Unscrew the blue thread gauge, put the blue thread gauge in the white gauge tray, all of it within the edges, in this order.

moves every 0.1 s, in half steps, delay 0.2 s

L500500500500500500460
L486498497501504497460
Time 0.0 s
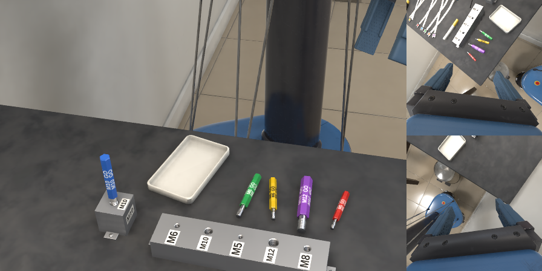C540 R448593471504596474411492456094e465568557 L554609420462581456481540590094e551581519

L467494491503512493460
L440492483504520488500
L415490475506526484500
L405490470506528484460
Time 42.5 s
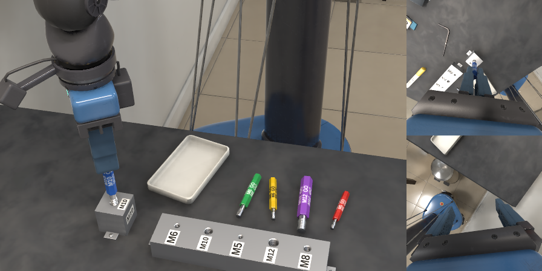C540 R448608471504596474411492456094e465583557 L465627393500600500451500587011e508556459

L501500502500480500500
hold
hold
L500498500500502500511
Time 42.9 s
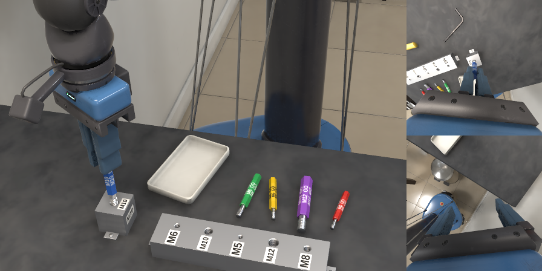C540 R448608471504596474411492456094e465583557 L465627393500600500431500572011e508556459

L500498500500504500500
L501498502500514500500
L501500502500528500500
L500500500500558500500
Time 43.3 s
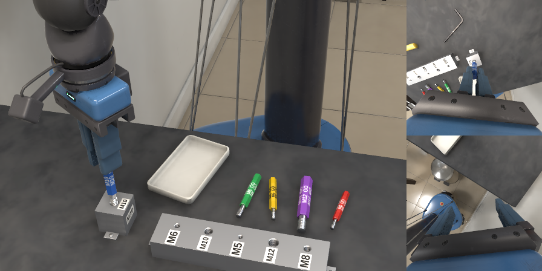C540 R448608471504596474411492456094e465583557 L465627393500600500433500574020e508556459

L499498498500588500500
L500498500500602500500
L501500502500604500500
L501500502500604500500
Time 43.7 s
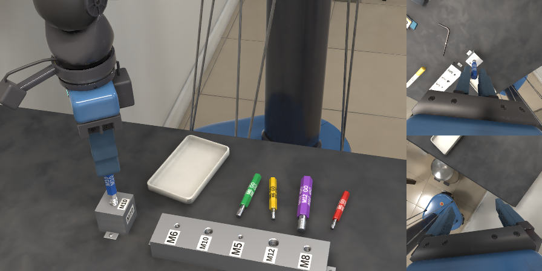C540 R448608471504596474411492456094e465583557 L465627393500600500488500599022e508556459

L500498500500604500500
L500498500500604500500
L500498500500602500500
L500500500500602500500
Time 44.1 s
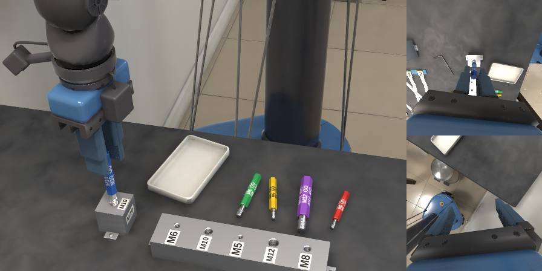C540 R448608471504596474411492456094e465583557 L465627393500600500555500584022e508556459

L500500500500604500500
L500498500500604500500
L500498500500604500500
L501500502500604500500
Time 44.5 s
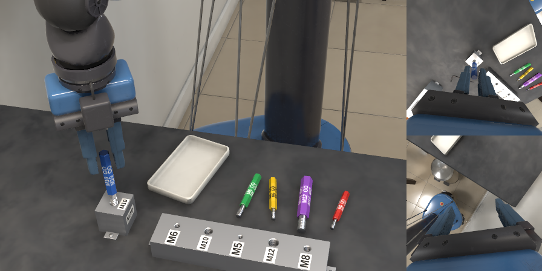C540 R448608471504596474411492456094e465583557 L465627393500600500599500511022e508556459

L501500502500602500500
L500500500500602500500
L500498500500604500500
L500498500500604500500
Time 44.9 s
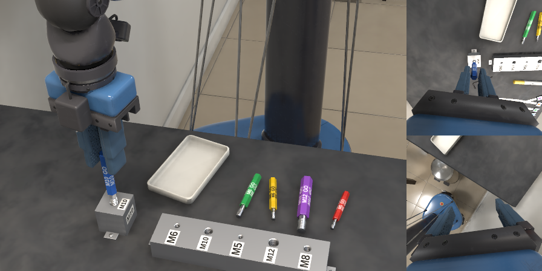C540 R448608471504596474411492456094e465583557 L465627393499600500578500437022e509556459

L501500502499604498500
L500500500499604498500
L499500503500598500478
L500498500500572500500
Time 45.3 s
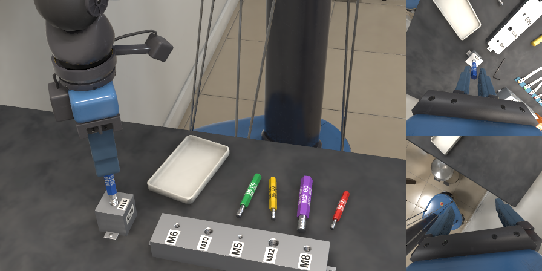C540 R448608471504596474411492456094e465583557 L465627393500600500519500402022e508556459

L501500502500542500500
L500498500500518500500
hold
hold
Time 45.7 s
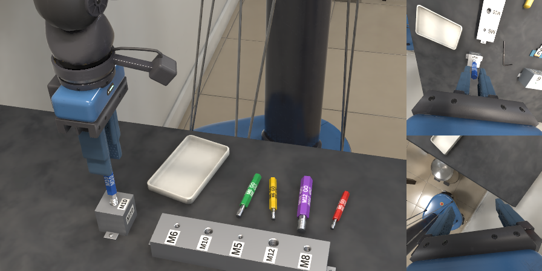C540 R448608471504596474411492456094e465583557 L465627393500600500472500404012e508556459

L500500500500500500500
hold
hold
hold
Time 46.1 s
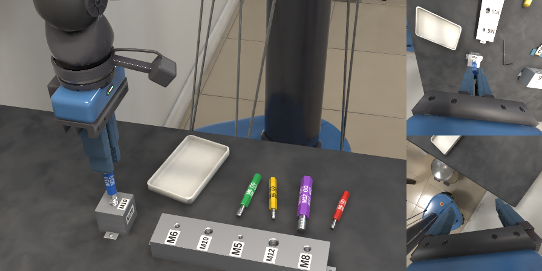C540 R448608471504596474411492456094e465583557 L465627393500600500472500404011e508555459

L501500502500458500500
L501498502500416500500
L500498500500402500500
L500498500500400500500
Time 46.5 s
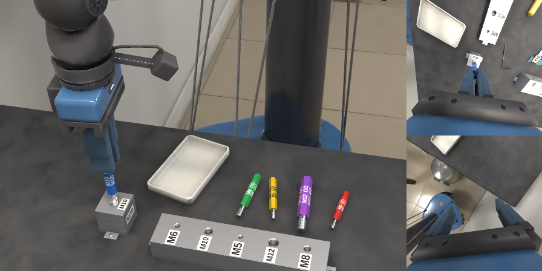C540 R448608471504596474411492456094e465583557 L465627393500600500494500400011e508556459

L500498500500400500500
L500498500500402500500
L501498502500402500500
L501498502500400500500
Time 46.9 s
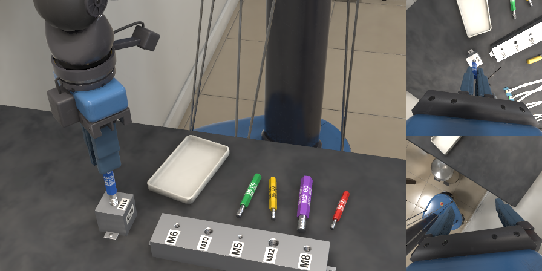C540 R448608471504596474411492456094e465583557 L465627393500600500564500423011e508556459

L500498500500400500500
L500498500500400500500
L501498502500400500500
L501498502500400500500
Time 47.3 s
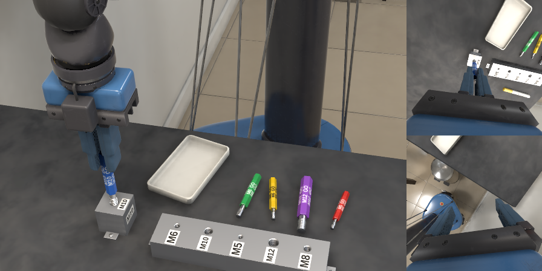C540 R448608471504596474411492456094e465583557 L465627393500600500600500498011e508555459

L500498500500402500500
L500498500500402500500
L501498502500400500500
L501498502500400500500
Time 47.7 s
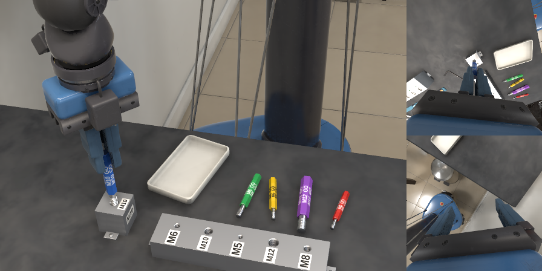C540 R448608471504596474411492456094e465583557 L465627393500600500574500567011e508555459

L500498500500400500500
L500498500500400500500
L500498500500402500500
L500498500500402500500
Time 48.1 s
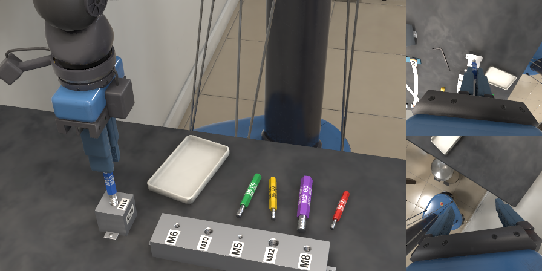C540 R448608471504596474411492456094e465583557 L465627393500600500506500600011e508555459

L500498500500400500500
L500498500500406500500
L500500500500442500500
hold
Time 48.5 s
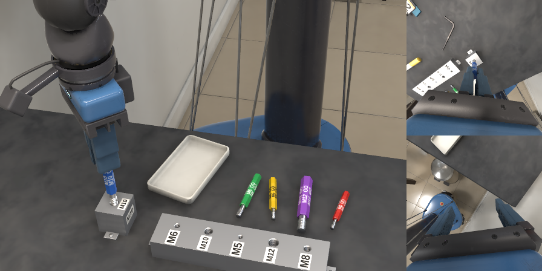C540 R448608471504596474411492456094e465583557 L465627393500600500437500578011e508555459

hold
hold
L500498500500500500511
L500498500500504500500
L500498500500514500500
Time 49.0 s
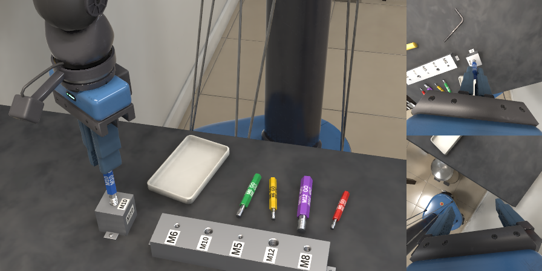C540 R448608471504596474411492456094e465583557 L465627393500600500431500573011e508555459

L500500500500528500500
L501500502500562500500
L501500502500594500500
L501500502500606500500
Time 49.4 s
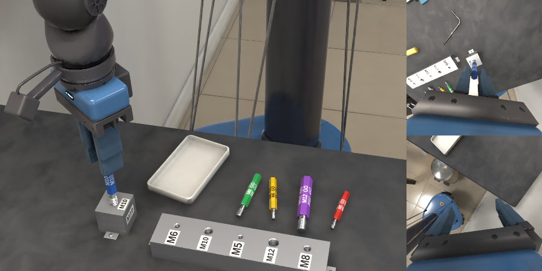C540 R448608471504596474411492456094e465583557 L465627392500600500440500580022e508555459

L500500500500608500500
L500498500500608500500
L500498500500608500500
L501500502500610500500
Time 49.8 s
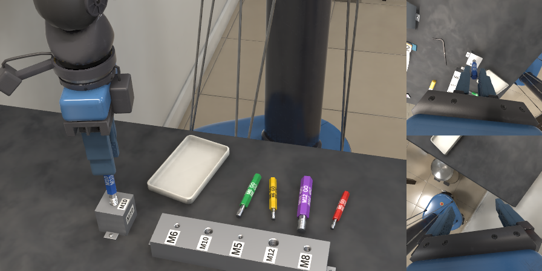C540 R448608471504596474411492456094e465583557 L465627392500600500522500598022e508555459

L501500502500610500500
L501500502500610500500
L500498500500608500500
L500498500500608500500
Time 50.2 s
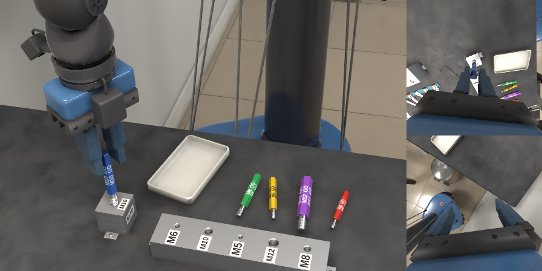C540 R448608471504596474411492456094e465583557 L465627393500600500587500549022e509556459

L500498500500608500500
L500500500500610500500
L500498500500610500500
L500498500500610500500
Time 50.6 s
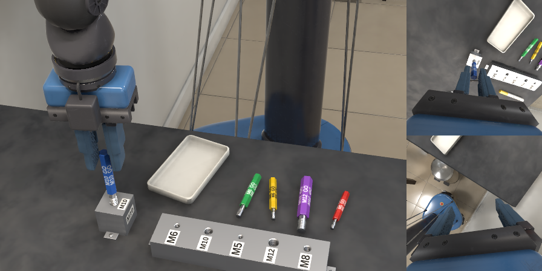C540 R448608471504596474411492456094e465583557 L465627393500600500595500469022e509556459

L501500502500608500500
L500500500500608500500
L500500500500610500500
L500498500500610500500
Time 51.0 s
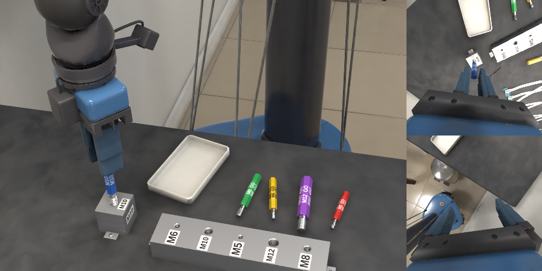C540 R448608471504596474411492456094e465583557 L465627393500600500541500409022e508556459

L501500502500608500500
L501500502500608500500
L499500503500610500500
L498498501500610500500
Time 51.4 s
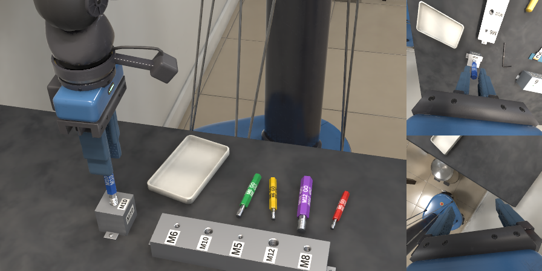C540 R448608471504596474411492456094e465583557 L465627393500600500460500409022e508555459

L500498500498604501478
L500498500498574501500
L501500502500542500500
L500498500500520500500
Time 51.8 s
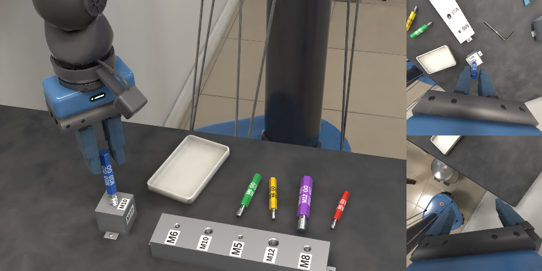C540 R448608471504596474411492456094e465583557 L465627393500600500407500464022e509556459

hold
hold
hold
hold
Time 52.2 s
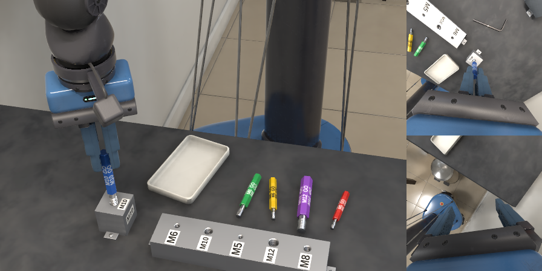C540 R448608471504596474411492456094e465583557 L465627393500600500403500477011e508556459

L500500500500454500500
L500500500500408500500
L500500500500394500500
L500500500500392500500
L500500500500392500500
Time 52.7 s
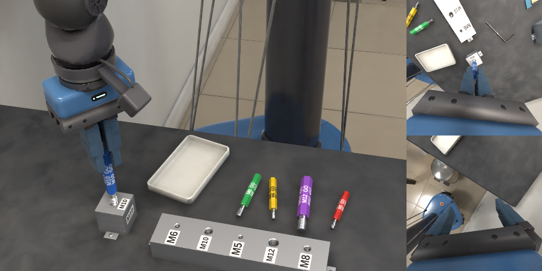C540 R448608471504596474411492456094e465583557 L465627393500600500422500437011e508556459

L500500500500392500500
L503500501500392500500
L501500502500392500500
L501500502502392499500
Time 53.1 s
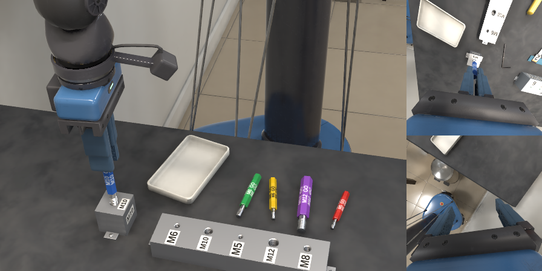C540 R448608471504596474411492456094e465583557 L465627393499600500504500400011e509556459

L501500502502392499500
L501500502500392500500
L501500502500392500500
L501500502502392499500
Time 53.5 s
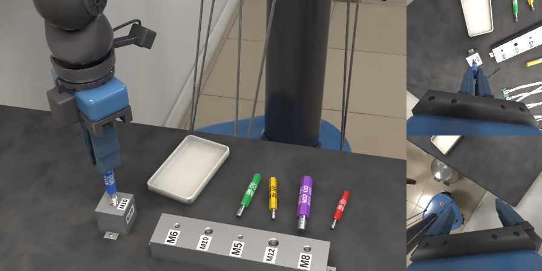C540 R448608471504596474411492456094e465583557 L465627392500600500569500428011e508556459

L501500502502392499500
L501500502500392500500
L501500502500392500500
L499498503501394502500
